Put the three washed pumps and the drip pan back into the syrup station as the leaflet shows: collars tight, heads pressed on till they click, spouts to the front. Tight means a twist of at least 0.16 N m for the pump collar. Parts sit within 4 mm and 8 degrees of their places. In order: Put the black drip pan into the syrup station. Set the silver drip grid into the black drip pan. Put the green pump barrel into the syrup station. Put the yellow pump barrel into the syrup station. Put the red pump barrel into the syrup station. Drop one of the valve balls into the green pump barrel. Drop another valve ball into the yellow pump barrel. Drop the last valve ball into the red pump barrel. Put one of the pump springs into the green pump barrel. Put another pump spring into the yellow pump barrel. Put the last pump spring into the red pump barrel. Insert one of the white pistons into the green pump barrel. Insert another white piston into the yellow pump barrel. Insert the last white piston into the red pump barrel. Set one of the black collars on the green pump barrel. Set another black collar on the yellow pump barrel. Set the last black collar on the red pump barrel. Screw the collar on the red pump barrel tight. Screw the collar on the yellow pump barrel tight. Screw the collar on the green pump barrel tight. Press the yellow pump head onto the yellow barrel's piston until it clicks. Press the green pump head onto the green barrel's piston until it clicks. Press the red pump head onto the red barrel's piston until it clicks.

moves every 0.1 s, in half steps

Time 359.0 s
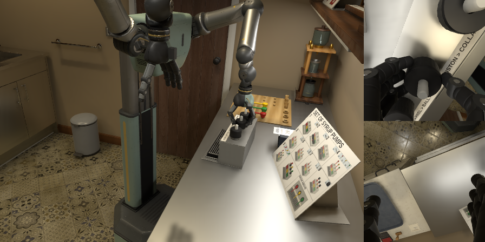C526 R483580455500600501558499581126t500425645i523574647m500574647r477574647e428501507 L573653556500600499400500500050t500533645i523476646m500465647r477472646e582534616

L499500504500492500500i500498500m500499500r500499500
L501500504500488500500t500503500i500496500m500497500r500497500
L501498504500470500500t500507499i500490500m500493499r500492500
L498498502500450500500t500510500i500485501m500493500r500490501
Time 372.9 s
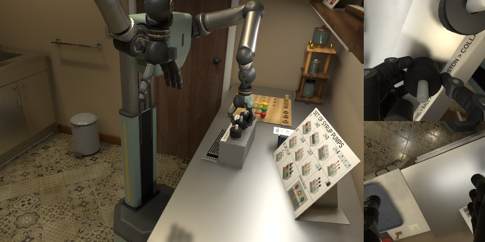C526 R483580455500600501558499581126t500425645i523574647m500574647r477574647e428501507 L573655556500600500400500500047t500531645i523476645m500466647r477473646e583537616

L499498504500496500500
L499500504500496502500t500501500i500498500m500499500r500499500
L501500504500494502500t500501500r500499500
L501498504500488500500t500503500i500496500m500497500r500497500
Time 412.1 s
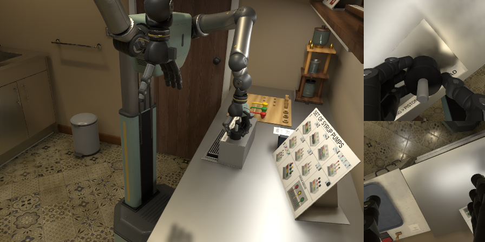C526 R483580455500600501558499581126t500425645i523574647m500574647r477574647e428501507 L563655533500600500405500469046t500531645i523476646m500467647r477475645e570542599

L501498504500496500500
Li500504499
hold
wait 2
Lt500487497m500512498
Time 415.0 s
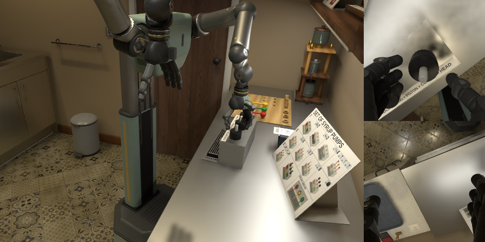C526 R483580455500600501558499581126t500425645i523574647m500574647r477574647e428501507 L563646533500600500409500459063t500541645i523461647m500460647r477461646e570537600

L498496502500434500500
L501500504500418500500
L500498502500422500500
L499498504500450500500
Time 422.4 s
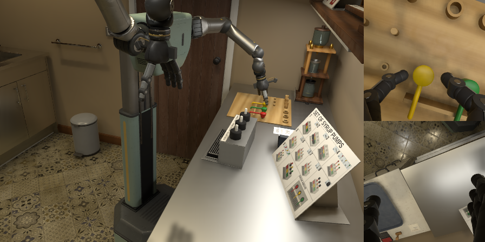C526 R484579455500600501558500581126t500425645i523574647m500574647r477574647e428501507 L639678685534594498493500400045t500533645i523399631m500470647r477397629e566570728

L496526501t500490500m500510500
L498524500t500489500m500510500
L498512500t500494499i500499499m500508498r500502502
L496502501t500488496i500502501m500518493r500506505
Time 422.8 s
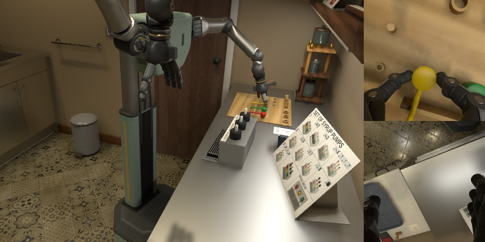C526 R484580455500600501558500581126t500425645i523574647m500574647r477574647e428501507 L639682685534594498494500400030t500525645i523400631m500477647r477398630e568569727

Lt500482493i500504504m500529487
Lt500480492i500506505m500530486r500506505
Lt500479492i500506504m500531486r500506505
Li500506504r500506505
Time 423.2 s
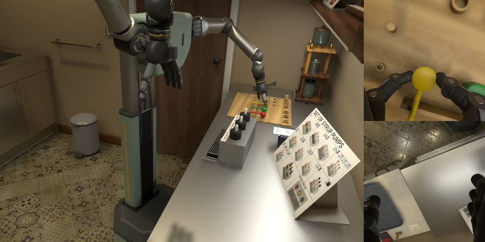C526 R484579455500600501558500581126t500425645i523574647m500574647r477574647e428501507 L639682685534594498493500400027t500523644i523408637m500478646r477405636e568569727

L498494498i500505503r500507505
L498476498t500480492i500506504
L498454498i500507504
L491434491r500504502
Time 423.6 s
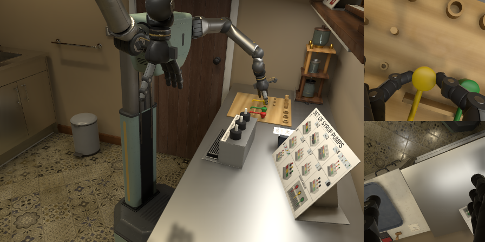C526 R484579455500600501558500581126t500425645i523574647m500574647r477574647e428501507 L639676685534594498493500400027t500523644i523415642m500478646r477411640e566569728

L483422480
L472420459500502500500i500504502r500504502
L461426439r500505502
L453438424500502500500
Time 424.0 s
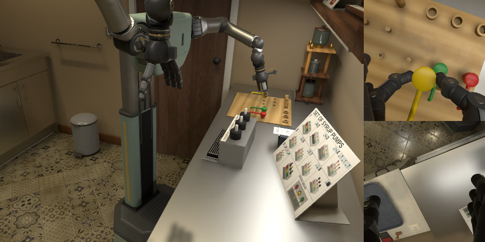C526 R483579455500600501558500581126t500425645i523574647m500574647r477574647e428501507 L632660675534594497492500400027t500523644i523419644m500478646r477417643e562569731

L449452418i500503501r500505502
L446460414r500504502
L442466413500502502500
L442470411
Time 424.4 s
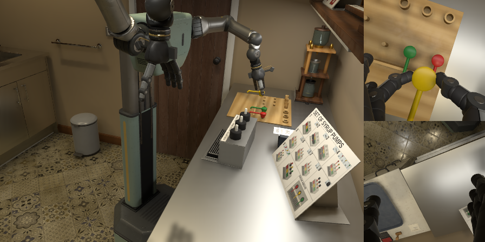C526 R484579455500600501558500581126t500425645i523574647m500574647r477574647e428501507 L621651656534594497491500400027t500523644i523421645m500478646r477422645e570566725

L444474413500502500500
L444476413
L442478411
L442478411500502502500e566462402
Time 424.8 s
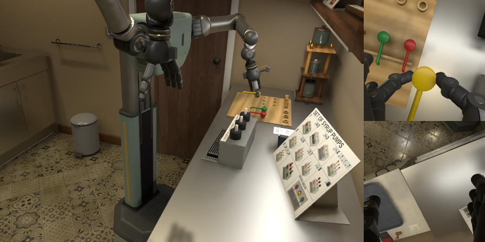C526 R484580455500600501558500581126t500425645i523574647m500574647r477574647e428501507 L609646636534594496490500400027t500523644i523421645m500478646r477422645e583562711

L441478409e561442387
L444478413e550424374
L442478413e536416366
L442476413500502500500e521418360
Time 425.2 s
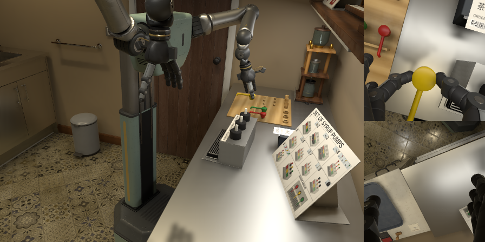C526 R484580455500600501558500581126t500425645i523574647m500574647r477574647e428501507 L597642616534594496489500401027t500523644i523421645m500478646r477422645e594546684

L442476413e505428360
L442476413e496448369
L444478411e483452373
L444478411500502502500e472452379
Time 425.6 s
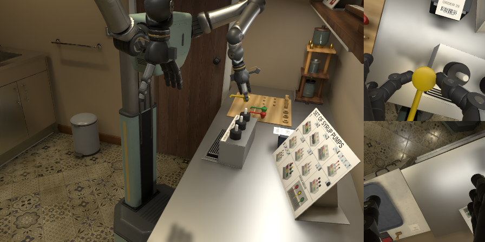C526 R483580455500600501558500581126t500425645i523574647m500574647r477574647e428501507 L584637596534594496488500401027t500523644i523421645m500478646r477422645e593533654

L444478415e467464391
L442478413498502500500e458464395
L444478413498502500500e446462400
L448480412e448476410
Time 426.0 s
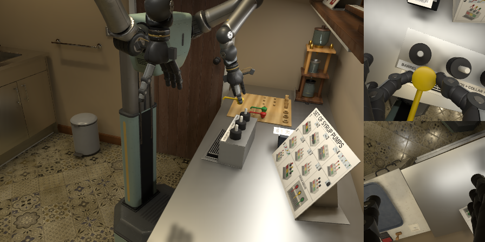C526 R483580455500600501558500581126t500425645i523574647m500574647r477574647e428501507 L572632576534594496487500401027t500523644i523421645m500478646r477422645e584524630

L452488414500502500500
L465500422
L480512438498502500500
L497520460498502500500
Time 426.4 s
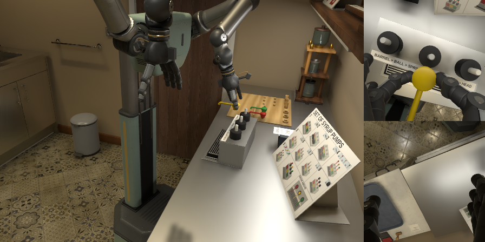C526 R483580454500600501558499581126t500425645i523574647m500574647r477574647e428501507 L566633560534594495486500401027t500523644i523421645m500478646r477422645e576525615

L509524479
L509516495
hold
L499498504
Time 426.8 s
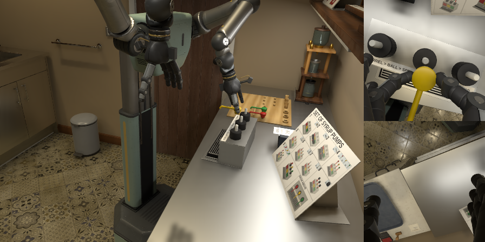C526 R484580455500600501558499581126t500425645i523574647m500574647r477574647e428501507 L567636558534594495486500401027t500523644i523421645m500478646r477422645e576528612

hold
hold
hold
L501500506
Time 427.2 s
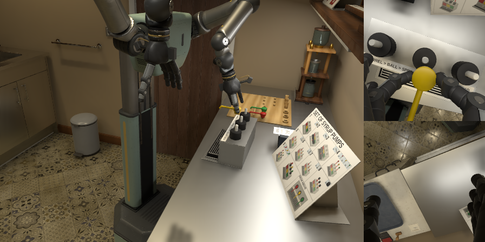C526 R483580455500600501558499581126t500425645i523574647m500574647r477574647e428501507 L567636558534594495486500401027t500523644i523421645m500478646r477422645e576528612

hold
hold
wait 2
L503498504
L506500503
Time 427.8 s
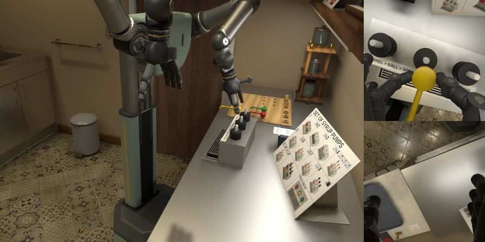C526 R483580455500600501558499581126t500425645i523574647m500574647r477574647e428501507 L568636558534594495486500401027t500523644i523421645m500478646r477422645e576528612

L510500501
L510500501
L510500501500502500500
L510500501
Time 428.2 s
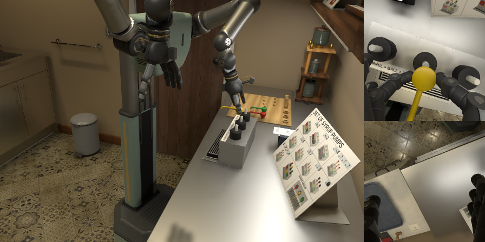C526 R483580455500600501558499581126t500425645i523574647m500574647r477574647e428501507 L570637558534594495485500401027t500523644i523421645m500478646r477422645e577528613

L510502501
L510502501
L510502501
L510504501
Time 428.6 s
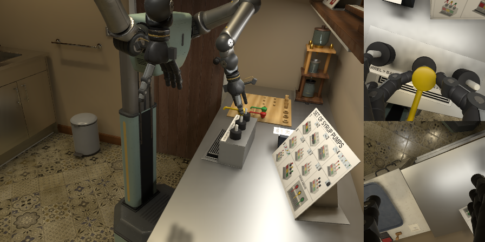C526 R483580455500600501558499581126t500425645i523574647m500574647r477574647e428501507 L572638557534594495485500401027t500523644i523421645m500478646r477422645e577529614

L506506501
L502508502
L500508502
L498510502
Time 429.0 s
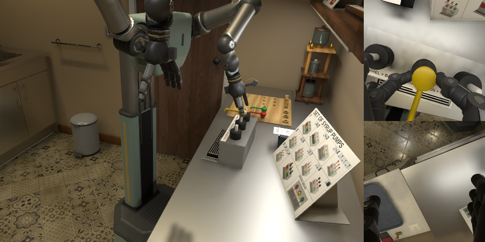C526 R483580455500600501558499581126t500425645i523574647m500574647r477574647e428501507 L573640557534594495485500401027t500523644i523421645m500478646r477422645e578530613

L498510502
L499510504
L499510504
L499510504
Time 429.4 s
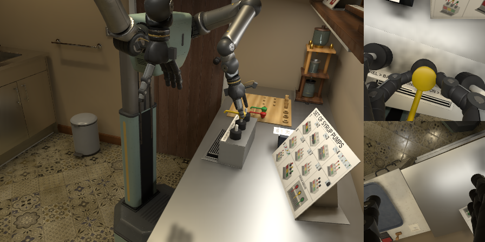C526 R483580455500600501558499581126t500425645i523574647m500574647r477574647e428501507 L573642557534594495485500401027t500523644i523421645m500478646r477422645e578532612

L500506502
L501498504
hold
L500500502
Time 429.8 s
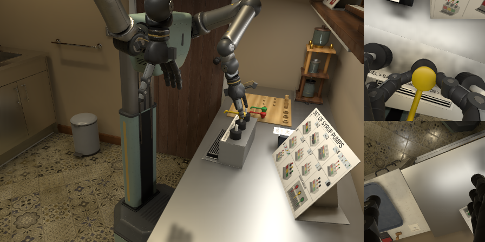C526 R483580455500600501558499581126t500425645i523574647m500574647r477574647e428501507 L573642557534594495485500401027t500523644i523421645m500478646r477422645e578532612

hold
hold
hold
L499504504t500476490m500537482r500499500
L499510504t500464480i500499499m500552464r500498499
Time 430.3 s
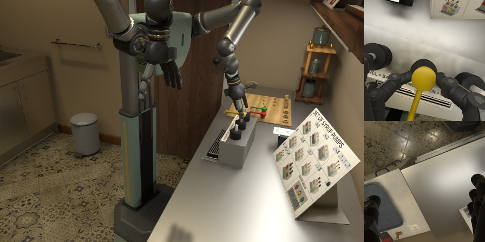C526 R483580455500600501558499581126t500425645i523574647m500574647r477574647e428501507 L573642557534594495485500401027t500523644i523421645m500478646r477422645e578532612

L499516504t500461476m500555457r500499500
L499520504t500461476i500501500m500556457r500501500
L499524504t500462477
L499528504m500556457
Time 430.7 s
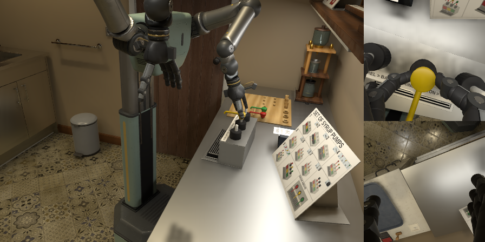C526 R483580455500600501558499581126t500425645i523574647m500574647r477574647e428501507 L573643556535594494485500401025t500521643i523422644m500478645r477422645e578533612

hold
L499526506
hold
hold
L499518506
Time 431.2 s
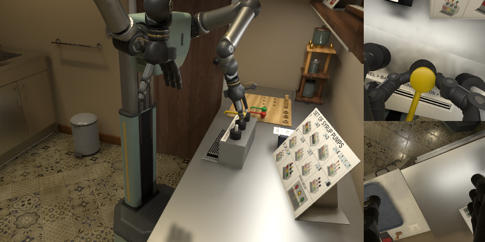C526 R483580455500600501558499581126t500425645i523574647m500574647r477574647e428501507 L573643556535593494485500401025t500521642i523422644m500478645r477422645e578533611

L499512506
L499508506
L499502506
L499496506
